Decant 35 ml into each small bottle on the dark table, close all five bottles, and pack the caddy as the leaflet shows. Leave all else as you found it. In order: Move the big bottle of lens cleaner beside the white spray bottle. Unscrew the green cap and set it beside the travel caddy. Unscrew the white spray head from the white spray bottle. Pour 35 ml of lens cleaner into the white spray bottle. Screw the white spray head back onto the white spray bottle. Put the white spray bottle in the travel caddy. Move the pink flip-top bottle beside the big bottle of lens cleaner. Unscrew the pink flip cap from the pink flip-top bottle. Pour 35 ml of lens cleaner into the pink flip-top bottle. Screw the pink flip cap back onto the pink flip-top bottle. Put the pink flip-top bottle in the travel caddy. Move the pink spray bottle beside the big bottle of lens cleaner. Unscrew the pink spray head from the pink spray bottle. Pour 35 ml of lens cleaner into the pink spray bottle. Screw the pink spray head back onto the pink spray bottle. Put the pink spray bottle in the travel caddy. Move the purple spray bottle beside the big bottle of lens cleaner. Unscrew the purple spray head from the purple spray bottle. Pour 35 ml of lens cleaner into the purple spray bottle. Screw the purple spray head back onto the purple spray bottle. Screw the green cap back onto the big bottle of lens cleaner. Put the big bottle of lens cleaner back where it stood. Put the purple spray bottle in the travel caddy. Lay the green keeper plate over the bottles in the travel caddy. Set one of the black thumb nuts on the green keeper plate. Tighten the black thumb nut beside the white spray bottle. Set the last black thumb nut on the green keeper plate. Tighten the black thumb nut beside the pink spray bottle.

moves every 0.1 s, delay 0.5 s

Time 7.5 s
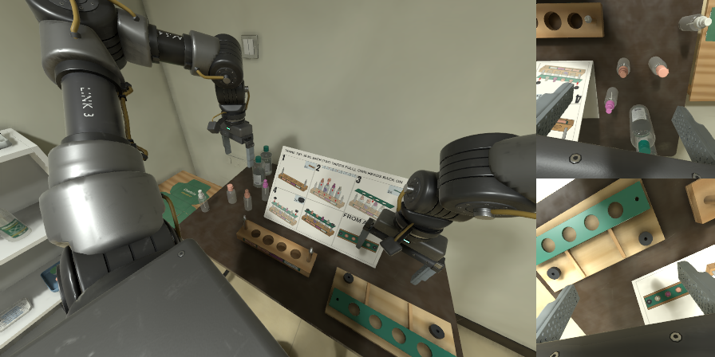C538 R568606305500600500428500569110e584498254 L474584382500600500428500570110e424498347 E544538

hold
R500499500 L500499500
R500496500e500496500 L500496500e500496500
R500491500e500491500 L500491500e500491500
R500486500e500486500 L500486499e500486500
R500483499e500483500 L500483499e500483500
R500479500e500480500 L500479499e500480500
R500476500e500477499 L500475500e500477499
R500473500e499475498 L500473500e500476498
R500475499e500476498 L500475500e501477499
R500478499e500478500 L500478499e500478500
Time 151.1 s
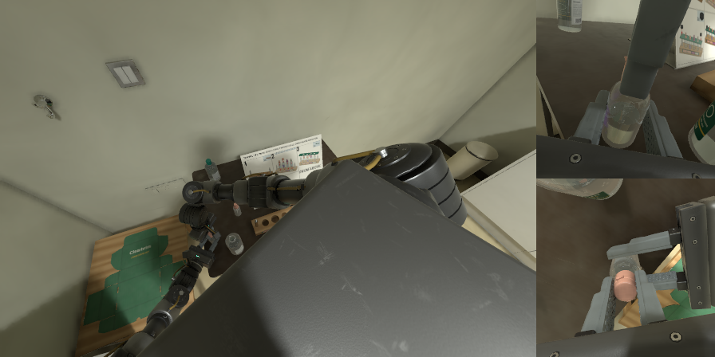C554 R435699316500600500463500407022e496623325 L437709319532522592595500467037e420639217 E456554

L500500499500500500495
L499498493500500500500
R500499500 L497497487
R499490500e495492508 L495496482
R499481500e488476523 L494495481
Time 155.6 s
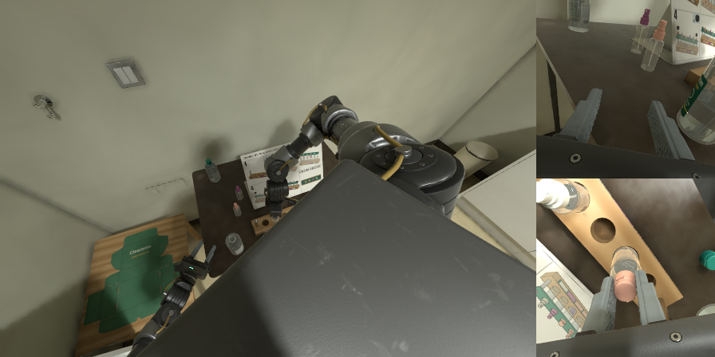C554 R507694339500600500494500400022e547587370 L433706308530522593595500469053e413639202 E456554

hold
R500498499
R500489500
R499479500500500500515
R495472501
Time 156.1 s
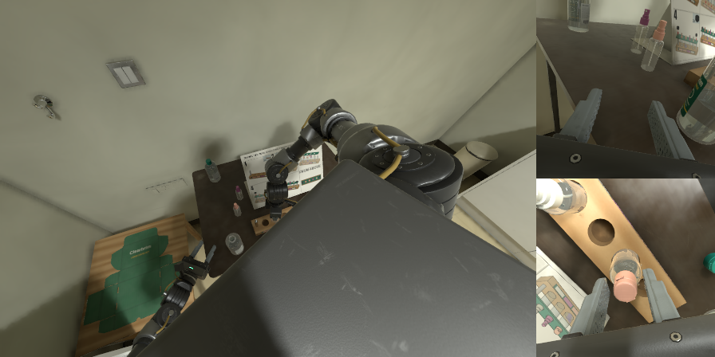C554 R507698339500600500494500400038e547589369 L433706308530522593595500469053e413639202 E456554

R488472502
R474481506
R462493509e465495502
R454500511
R449502512
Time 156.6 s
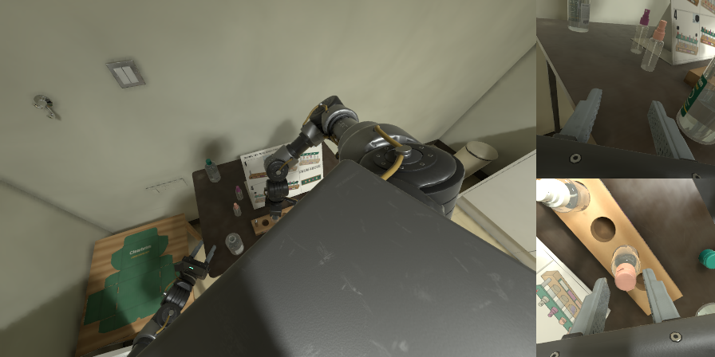C554 R507692339500600500494500400038e548587370 L433706308530522593595500469053e413639202 E456554

R448503512
R450503511
R451502511
R455502510e461499489
R464501508
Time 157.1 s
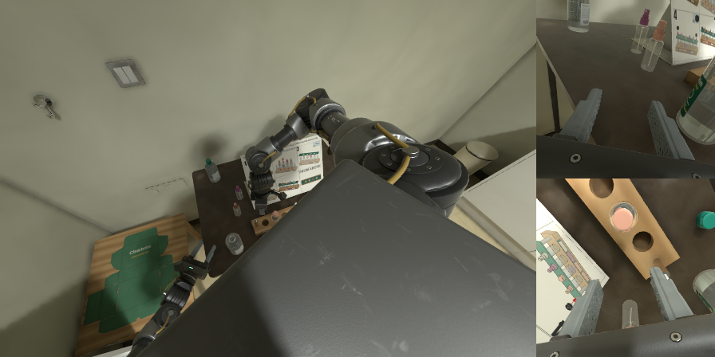C554 R488686344500600500494500400053e531583371 L433706308530522593595500469053e413639202 E456554

R474501506
R487501503
hold
hold
hold
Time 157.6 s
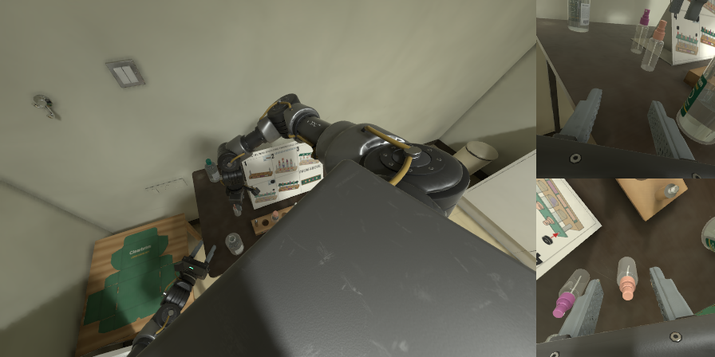C554 R465687349500600500494500400053e515584367 L433706308530522593595500469053e413639202 E456554

R499507500
R499515499
R499522499
R500523500
R500519500
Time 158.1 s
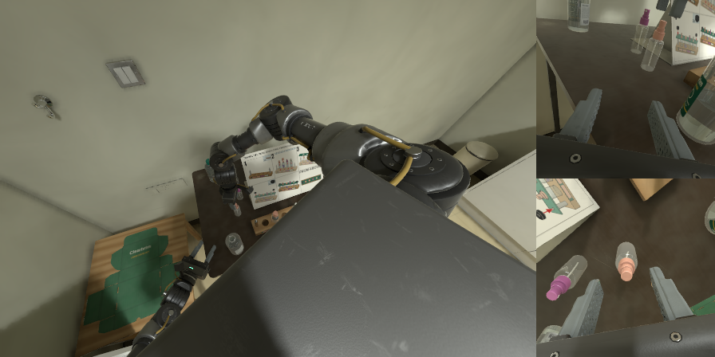C554 R460687350500600500494500400053e508584365 L433706308530522593595500469053e413639202 E456554

R500513500
R500507500
hold
hold
R500499500500500500460
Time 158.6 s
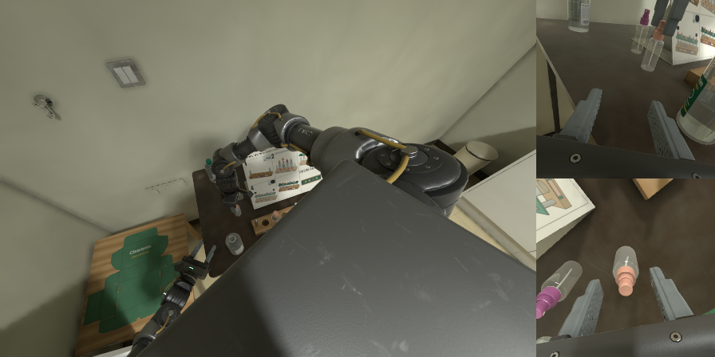C554 R460696350500600500494500400053e507589362 L433706308530522593595500469053e413639202 E456554

hold
R500500500
hold
hold
hold
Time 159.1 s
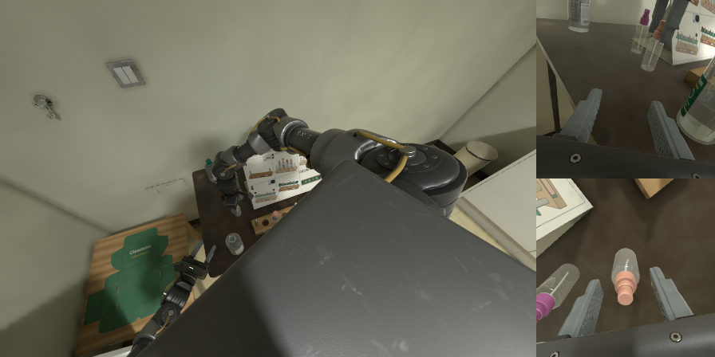C554 R460699350500600500494500400053e507591361 L433706308530522593595500469053e413639202 E456554

hold
hold
R499490498500502500500
R496481494500504500500
R489480485500507500500e491490501
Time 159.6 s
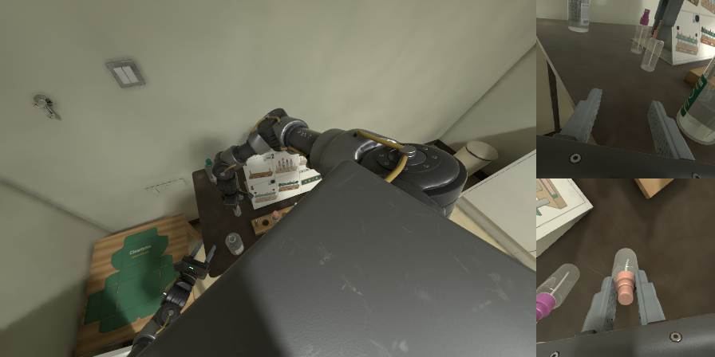C554 R460699350500600500494500400022e507591361 L433706308530522593595500469053e413639202 E456554

R482487474500510500500
R474494464500513500500
R469498458500514500500
R469500456500514500500
R469500456500514500500e466509471
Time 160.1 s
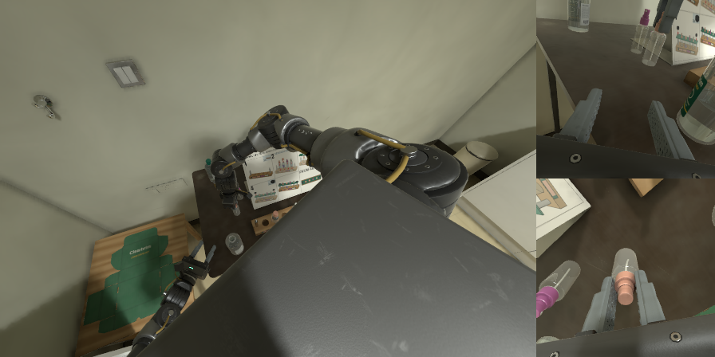C554 R459694348500600500490500401022e507589362 L433706308530522593595500469053e413639202 E456554

R471500460500513500500
R475502465500512500500 L501500501
R483509475500509500500 L502502507
R490515486500507500500 L504503514
R497517495 L507504520
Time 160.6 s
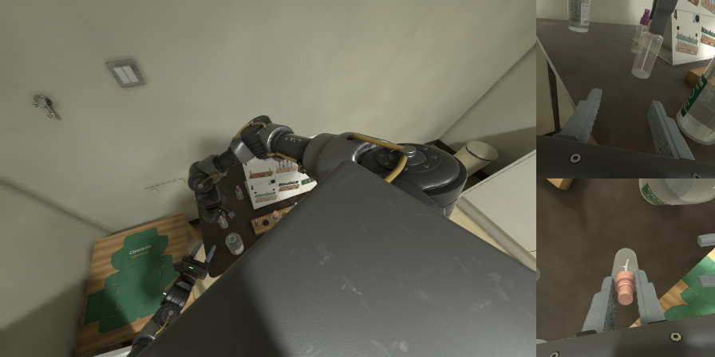C554 R445692329500600500467500406022e495592353 L433706308530522593595500469053e413639202 E456554

R499515499500502501500 L508505523
R501508501 L507505520
L505503515
R500500500 L502502508
L501501503
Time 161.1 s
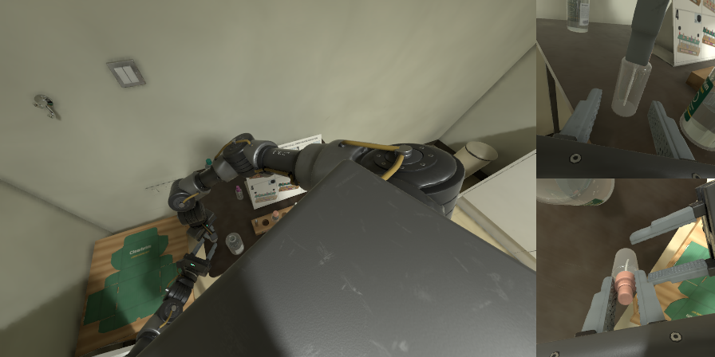C554 R435697315501600500451500413022e483598339 L434707313530522593595500469053e416639208 E456554

hold
L500500499500500500469
hold
hold
hold
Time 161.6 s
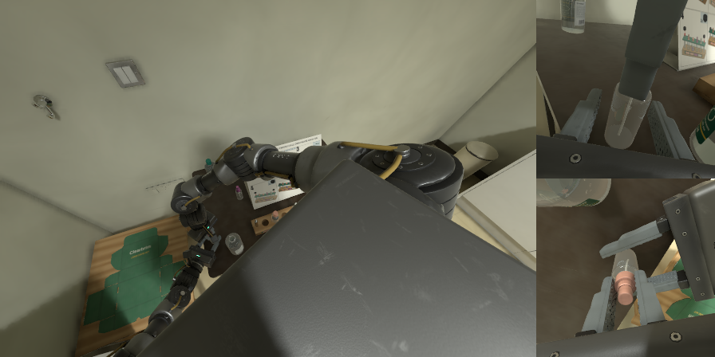C554 R435699315500600500450500413022e483600339 L436709320530522593595500469053e421639216 E456554

hold
hold
hold
hold
R501500500500479499500
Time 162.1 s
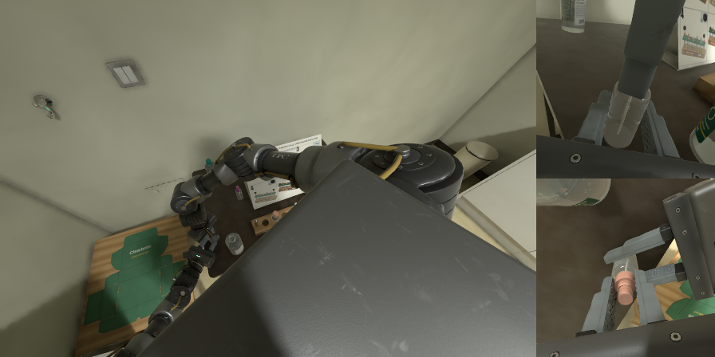C554 R435699315499600500450500413022e483599339 L436709319530522593595500469031e421639216 E456554

R501500500500457499500e490486501
R501500499500445499500 L500500500
R501500499500444499500
R501500500500445499500
R501500500499445499500e487483497
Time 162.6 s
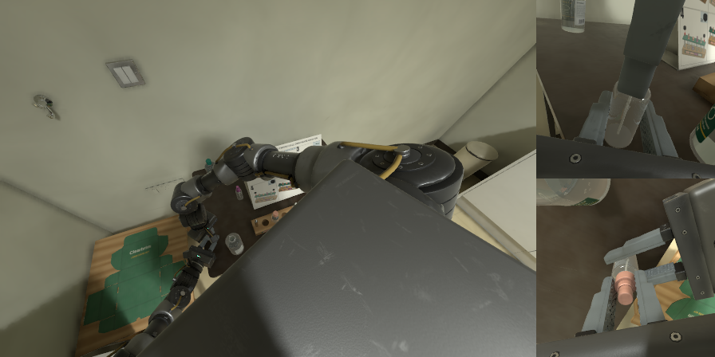C554 R435699315499600500458500409022e482599339 L436709319529522593595500470031e421639216 E456554

R501500500500446499500
R501500500500446499500e492490497
R501500500500446499500e498498499
R501500500500445499500e501502500
R501500500500445500500e501502500
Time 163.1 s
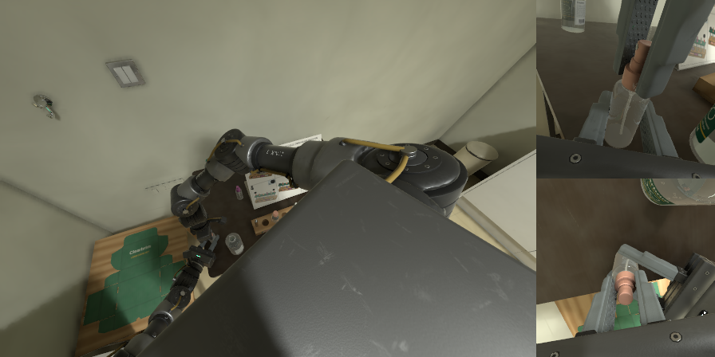C554 R435699315499600500544501410022e478592339 L437708320530522593595500469031e421639216 E456554

R501500500500446499500e499499499
R501500500500446499500e498498499
R500500500500446499500e499500499
R500500500500446499500e500500499
R501500500500446499500e501501500
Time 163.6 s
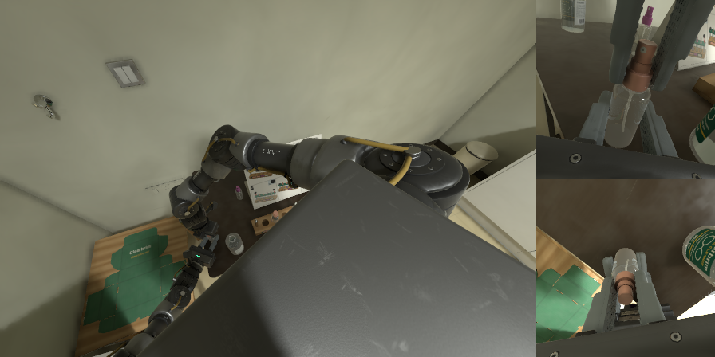C554 R435698315499600500599501486022e475588338 L437708320530522593595500469031e421639216 E456554

R501500500500445500500e500500500
R501500500500446500500e499498500
R501500500500446499500e499500499
R500500500500446499500e499501499
R500500500500445499500e499499499
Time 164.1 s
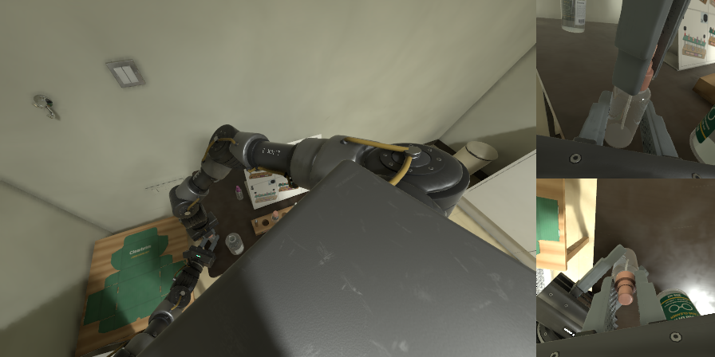C554 R435698315499600500560500580022e475588338 L437709320530522593595500469031e421639217 E456554

R500500500500445500500e500500499
R501500500500446500500e499500499
R501500500500446500500e500501500
R501500500500445500500e500501500
R500500500500449499510e498499498
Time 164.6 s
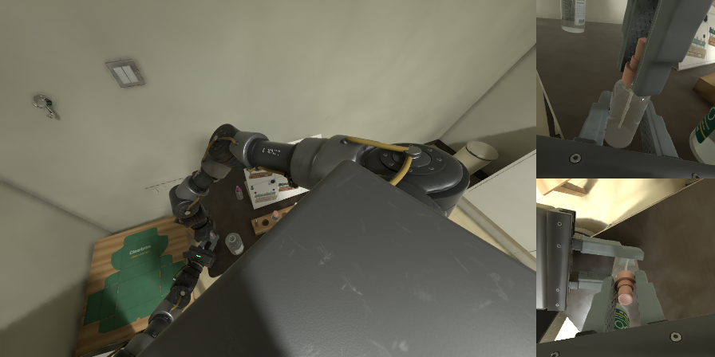C554 R435698315500600500468500595022e475588339 L437708320530522593595500469031e421639216 E456554

R500500500500468499500
R501500500500488500500
R501500500500498500500
hold
hold
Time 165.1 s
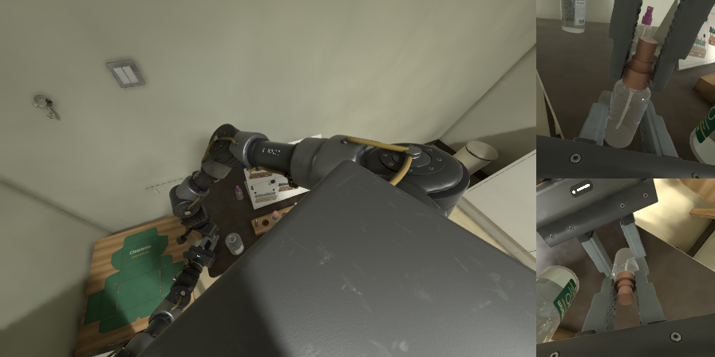C554 R435698315500600500404500528022e475588338 L436709319530522593595500469031e421639217 E456554

hold
hold
R499500499500504500500
R499500499500522500500
R500500500500541500500
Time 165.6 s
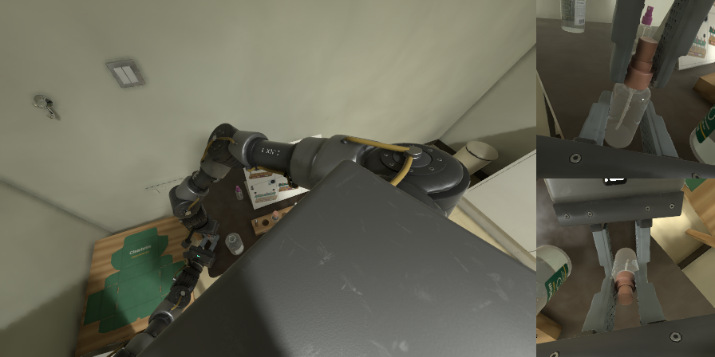C554 R435698315500600500401500517027e475587338 L436709320530522593595501469031e421639216 E456554

R501500500500552500500
R500500501500554500500
R500500500500554500500
R500500500500555500500
R500500500500555500500
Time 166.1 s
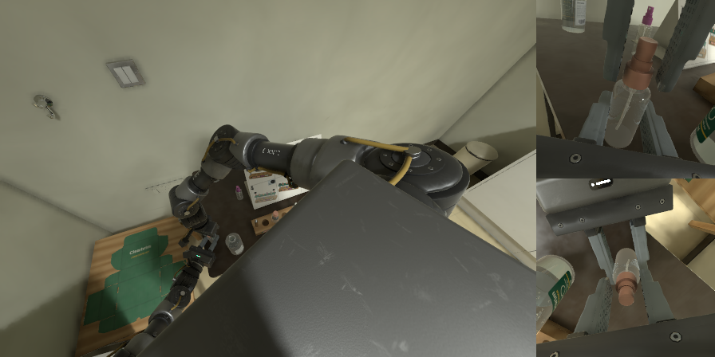C554 R435698315500600500407500537032e475588338 L436709320530522593595500469031e421639217 E456554

R500500500500555500500
R500500500500554500500
R500500500501554500500
R500500500501554500500
R500500499500554500500
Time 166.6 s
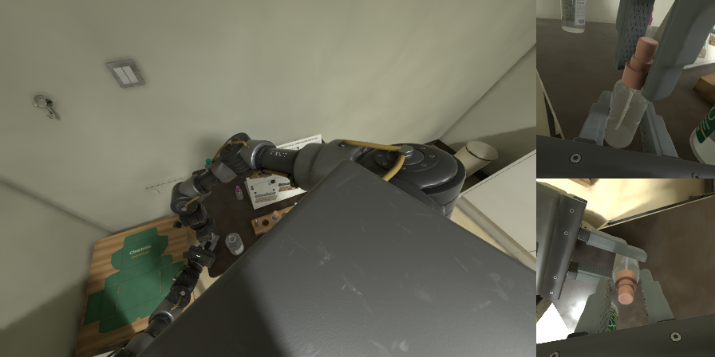C554 R435698315500600500478500598032e481596339 L436709320530522593595500469031e421639217 E456554

R500500499500555500500
R500500500500555500500
R500500500500555500500
R500501500500551500500
R500500500500532500500
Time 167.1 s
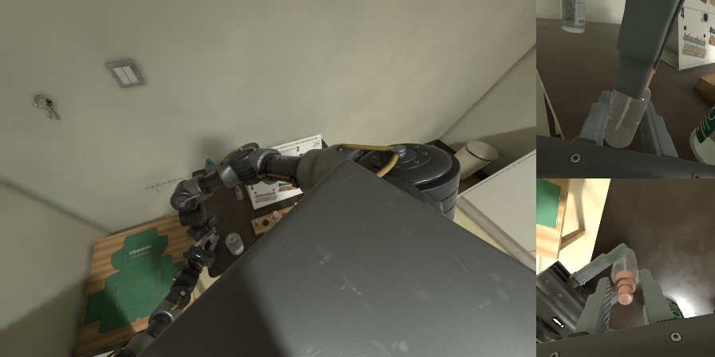C554 R435698316500600500569500572032e486604338 L436709319530522593595500469031e421639217 E456554

R500500500500513500500
hold
R500500500500500500481
hold
hold
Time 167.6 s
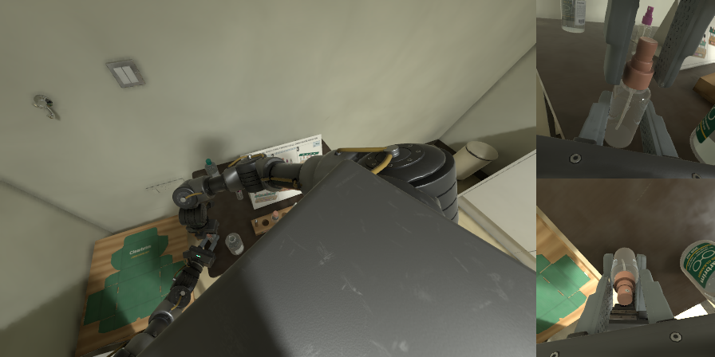C554 R435698315500600500599500484032e490611334 L436709319530522593595500469031e421639217 E456554

hold
hold
hold
R501500499500478500500
R500500499500456500500
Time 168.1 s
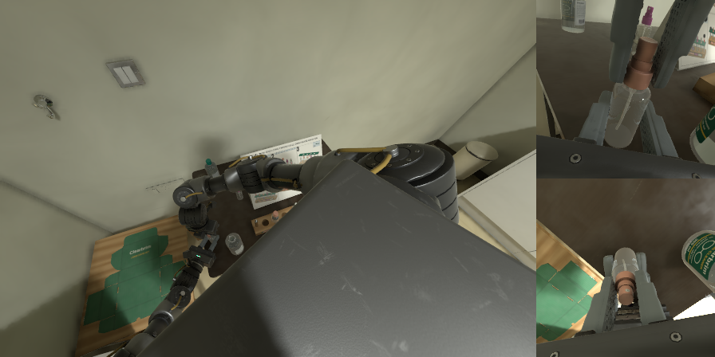C554 R435698316500600500598500482022e490611334 L436709320530522593595501469031e421639217 E456554

R500499500500446500500
R500499500500445500500
R500499500500445500500
R500499500500445500500
R500499499500445500500
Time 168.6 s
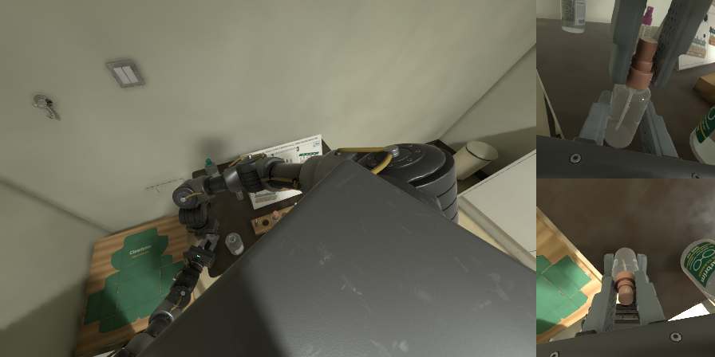C554 R435698315500600500599500512022e489609335 L436709319530522593595501469031e421639216 E456554

R500498499500445500500
R500498499500446500500
R500498500499446500500
R501498500499446499500
R501498500499445499500
